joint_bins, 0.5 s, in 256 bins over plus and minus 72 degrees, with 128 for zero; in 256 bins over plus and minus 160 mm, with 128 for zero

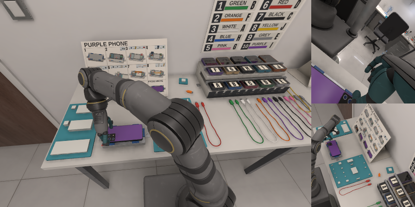R joints -45 26 0 78 22 103 -130, 284 297 99, 5 -9 -99, -100 5 -5, 29, tips 13 11 91, 13 68 91, 6 36 62. Torso joints 385. Base. Head -5 48. Camera 18 153 555, 67 -6 -74, -9 -100 0

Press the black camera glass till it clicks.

128 124 129 130 128 130 129 95 129 128 129 128 128 128 128 128 128 128 128 128 128 128 128
